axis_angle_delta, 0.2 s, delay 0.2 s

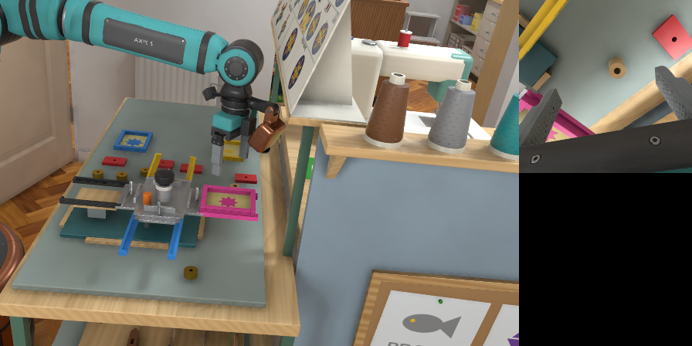R 837 -310 107, 0 0 -100, 65 76 0, 102. Camera 641 -1324 620, 22 86 -46, 97 -19 11

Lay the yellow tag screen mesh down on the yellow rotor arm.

position: 2.2 14.4 -2.8; rotation: 0.01 0.00 -1.00 35.2
